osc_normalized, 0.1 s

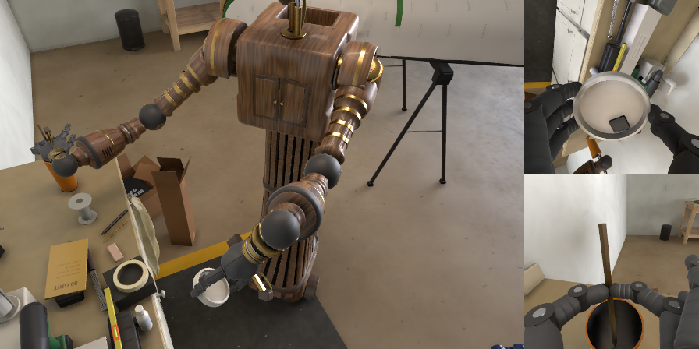R 394 -791 248, -49 -85 -19, -87 50 0, 1, tips 0 -12 129, 23 87 141, 0 6 131, -23 87 140. L 759 72 376, 28 -54 -79, 76 -38 53, 78, tips 0 49 144, 23 -41 146, 0 -47 146, -23 -42 146. Camera 1135 326 1165, -66 -25 -70, -36 93 1

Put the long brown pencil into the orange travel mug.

[0.001, 0.002, -0.084, 0.003, 0.005, -0.003, 1.00, 0.000, 0.000, 0.000, 0.000, 0.000, 0.000, 0.000, 0.000, 0.000, 0.000, 0.000, 0.000, 0.000, 0.000, 0.000, 0.000, 0.000, 0.000, -0.01, 0.000, 0.000, 0.000, 0.000, 0.000, 0.000, 0.000, 0.000, 0.000, 0.000, 0.000, 0.000]
